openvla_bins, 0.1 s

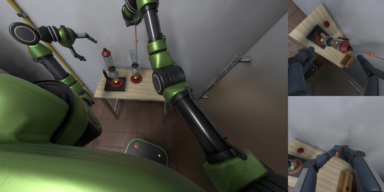R -55 -430 559, 4 -33 94, 86 -47 -20, 0, tips 0 -9 144, 12 2 144, -12 13 147. L -327 -271 565, 37 8 93, 67 -71 -21, 108, tips 0 63 145, 12 -62 147, -12 -61 147. Camera 751, 0 -52 -85

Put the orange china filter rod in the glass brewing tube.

127 128 128 128 128 128 0 128 128 128 128 128 128 128 128 128 128 128 128 128 128 128 218 128 128 128 128 128 128 128 128 128
